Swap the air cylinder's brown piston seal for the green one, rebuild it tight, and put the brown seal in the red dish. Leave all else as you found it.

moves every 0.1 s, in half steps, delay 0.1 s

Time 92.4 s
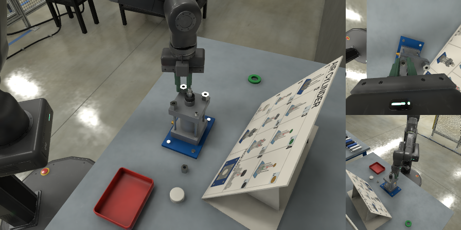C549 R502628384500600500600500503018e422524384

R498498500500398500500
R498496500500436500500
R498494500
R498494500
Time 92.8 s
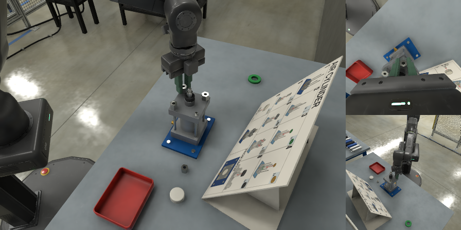C549 R502628384500600500581500558018e422524384

hold
hold
R498482502
R498468504500506500500
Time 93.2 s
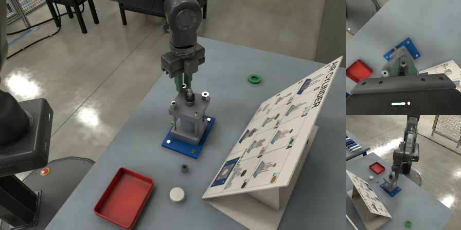C549 R502627384500600500582500558018e421524384

R497474512500518498500
R496494524500534500500
R497514540500554500500
R499530550500570500500
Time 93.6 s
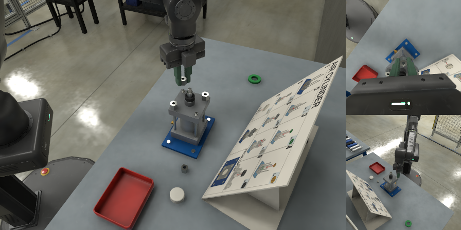C549 R502624388500600500591500541018e419522385

R498544554500586500500
R498554552500596500500
R497564544502600500500
R497570538502600498500
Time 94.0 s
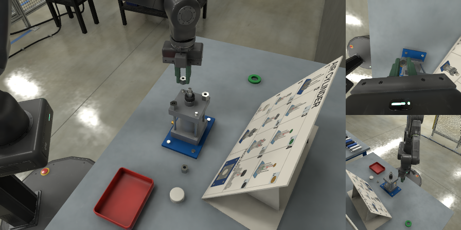C549 R502634400500600500597500475018e423526392

R496572536500600500500
R496572534500598500500
R498564528500586500500
R497554522502568500500
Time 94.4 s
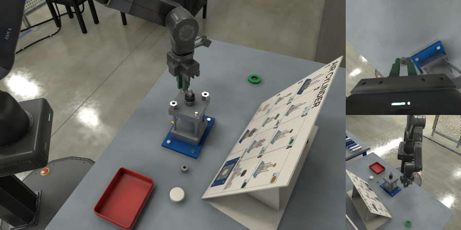C549 R502651407500600500554500416018e429533398

R499546514502544498500
R499542508500524498500
R498536504500512500500
R498530500500504500518
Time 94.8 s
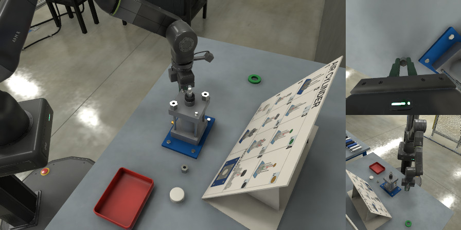C549 R502661410500600500527500404018e434539401

R498518498
hold
hold
hold
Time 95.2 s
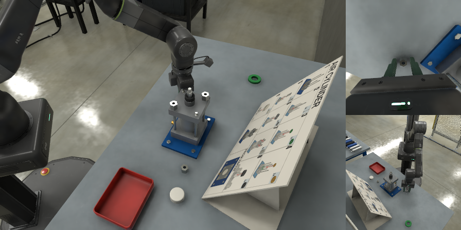C549 R502665410500600500526500403036e436542402

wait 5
R500498498
hold
hold
hold
R498476498
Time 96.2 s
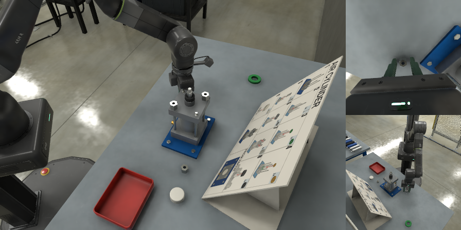C549 R502665410500600500526500403036e436542402

R500454498500504500500
R501444492500520500500
R505442486500540500495
R508442477500566500500
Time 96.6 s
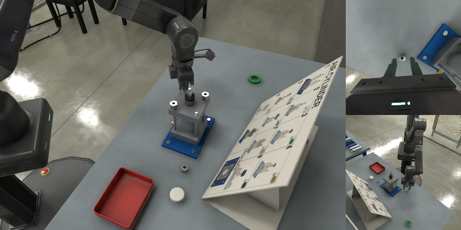C549 R503655409500600500515500401036e433538400

R512444471500588500500
R514444465500600500500
R516442465500602500500
R514442465500602500500
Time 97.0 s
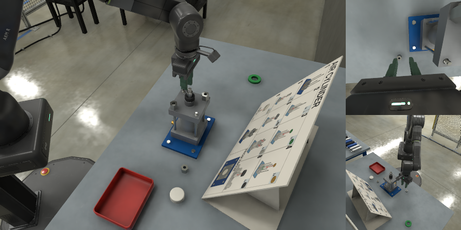C549 R506643403500600500450500413031e429533396

R516442465500602500500
R516446463500604500500
R517450459500604500500
R521456454500602500500
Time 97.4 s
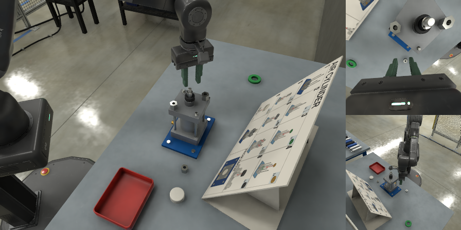C549 R509631394500600500403500475031e427530391

R523462450500602500500
R523468448500602500500
R523474448500596498500
R519482455500580498500
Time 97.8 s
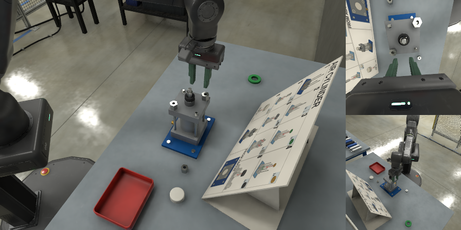C549 R515623383500600500413500550031e428529385

R514492467500562500500
R509512479500540500500
R503528490498520500500
R500536496498508500500
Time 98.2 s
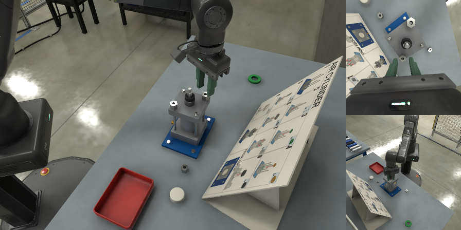C549 R518624377500600500440500580031e431531382

R498532500500502500469
R498518500
R498506500
hold
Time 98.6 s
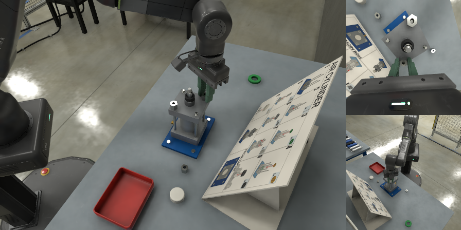C549 R518629377500600500442500582018e433533382

hold
hold
R498500498500450498500
R498500498500400498500
R498500498500384500500
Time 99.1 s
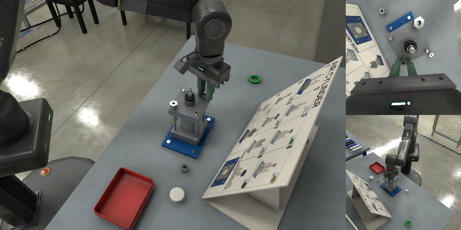C549 R518629377500600500423500564018e433533382

R498500500500384500500
R498500500500382500500
R498500500500382500500
R498500498500384500500
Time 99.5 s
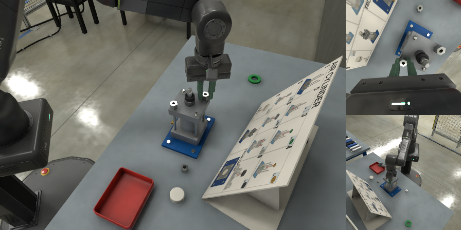C549 R518629377500600500402500480018e433533382

R498500498500384500500
R498500498500384500500
R498500498500384500500
R498500498500384500500
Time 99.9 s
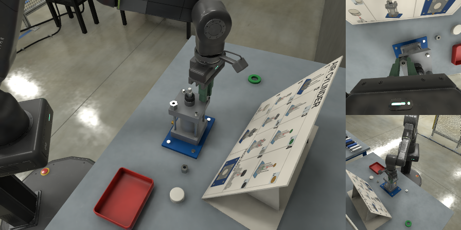C549 R518629377500600500454500411018e433533382

R498500498500382500500
R498500498500382500500
R498500498500384500500
R498500498500384500500
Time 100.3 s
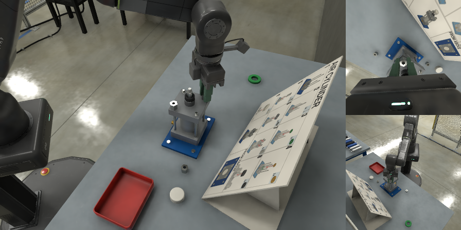C549 R518629377500600500540500408018e433533382

R498500498500384500500
R498500498500384500500
R498500498500382500500
R498500498500382500500
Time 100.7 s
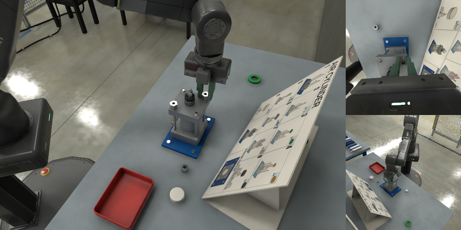C549 R518629377500600500596500474018e433533382

R498500498500384500500
R498500498500384500500
R498500498500384500500
R498500498500384500500
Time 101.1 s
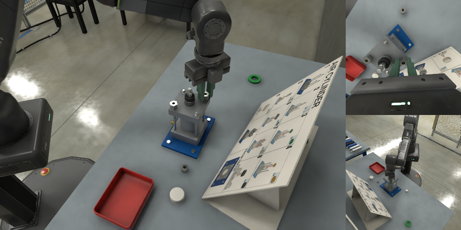C549 R518629377500600500581500559018e433533382

R498500498500392500515
R498500498500432500508
hold
hold
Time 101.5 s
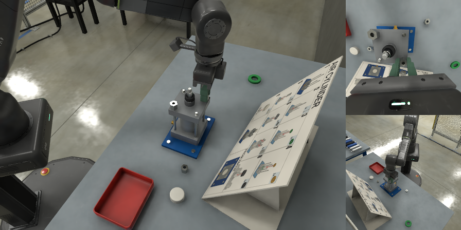C549 R518629377500600500530500595028e433533382

hold
hold
R498496500500508500500
R498498500500548500500
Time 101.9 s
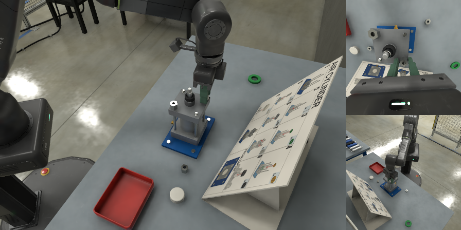C549 R518629376500600500531500595026e433533382

R498498500500590500500
R498498500500610500500
R498498500500614500500
R498498500500614500500
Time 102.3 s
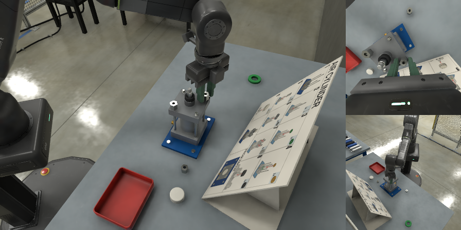C549 R518629376500600500584500554026e433533382

R498498500500614500500
R498498500500614500500
R498500500500614500500
R498500500500614500500
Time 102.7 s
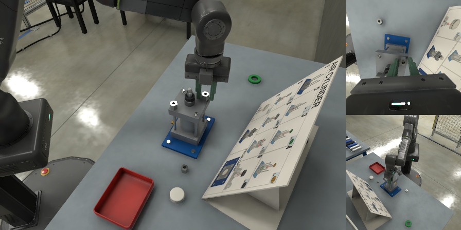C549 R518629376500600501596500471026e433533382

R498498500500614500500
R498498502500614500500
R498498502500614500500
R498498500500614500500
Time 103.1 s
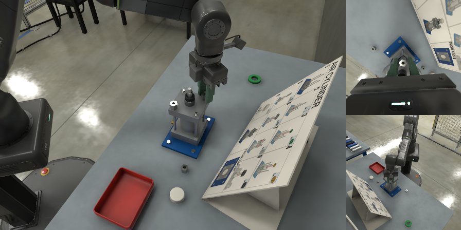C549 R518629377500600500539500408026e433533382

R498498500500614500500
R498498500500614500500
R498498500500614500500
R498498500502614500500
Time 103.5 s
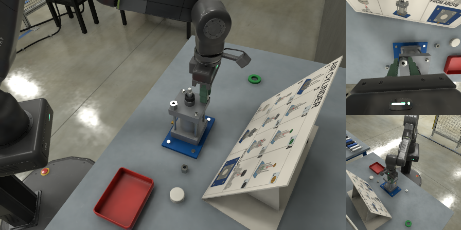C549 R518629377500600500454500411026e433533382

R498500500502614500500
R498498498500614500500
R498498500500614500500
R498498500500614500500
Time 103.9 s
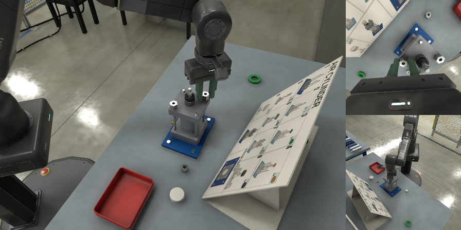C549 R518629376500600500402500478026e433533382

R496500500500612500500
R498500500500612500500
R498498500500606500474
R498498500500566500500
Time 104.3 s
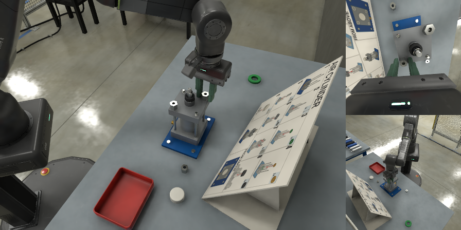C549 R518629377500600500420500559026e433533382

R498498500500524498500
hold
hold
hold
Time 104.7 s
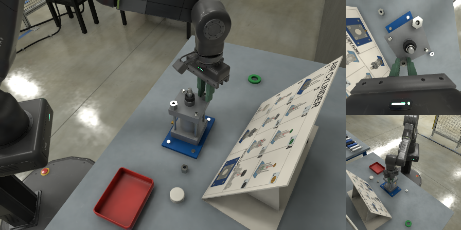C549 R518629377500600500433500574018e433533382

R498498500500490500500
R498498500500450500500
R498498500500408500500
R498498500500390500500
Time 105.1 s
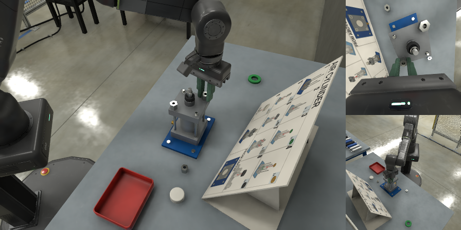C549 R518629377500600500416500554018e433533382

R498498500500388500500
R498498500500386500500
R498498500500386500500
R498498500500386500500
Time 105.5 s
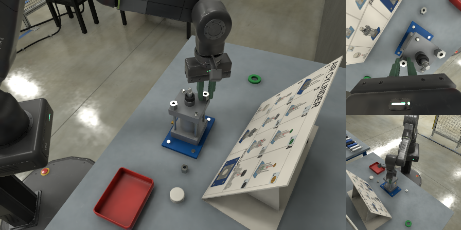C549 R518629377500600500404500471018e433533382

R498498500500386500500
R498498500500386500500
R498498500500386498500
R496498500500386498500
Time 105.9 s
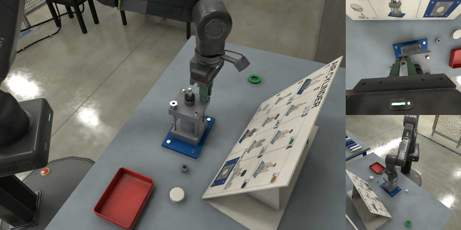C549 R518629377500600500461500408018e433533382

R496498498500386500500
R496498498500386500500
R496498498500386500500
R496498498500386500500
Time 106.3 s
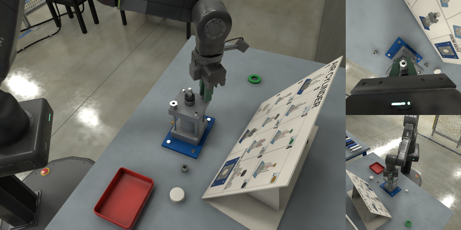C549 R518629377500600500545500411018e433533382

R498498498500386500500
R498498498500386500500
R498498498500386500500
R498498498500386500500
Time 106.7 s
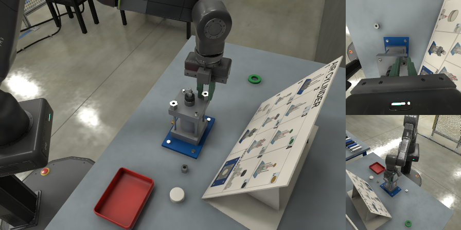C549 R518629377500600500597500477018e433533382

R498498498500386500500
R498498498500386500500
R498498498500386500500
R498498498500386500500
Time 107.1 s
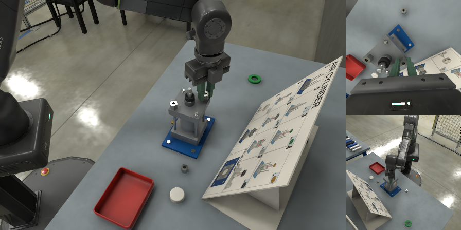C549 R518629377500600500580500560018e433533382

R498498498500394500515
R498498498500434500508
hold
hold
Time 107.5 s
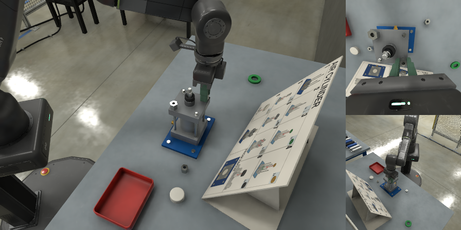C549 R518629377500600500530500595024e433533382

hold
hold
hold
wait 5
R498498502500548500500
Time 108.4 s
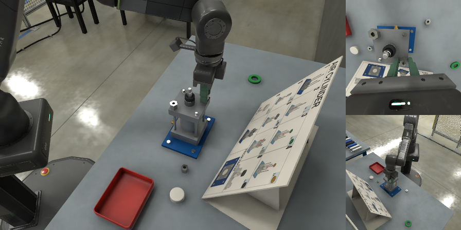C549 R518629377500600500531500595026e433533382

R498498502500596500500
R498498500500612498500
R498498500500614498500
R498498500500614500500
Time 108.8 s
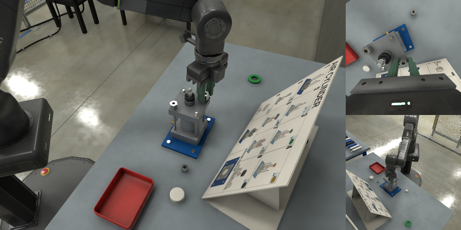C549 R518629377500600500577500563026e433533382

R498498500500614500500
R498498500500614500500
R496498500500614500500
R498500500500614500500
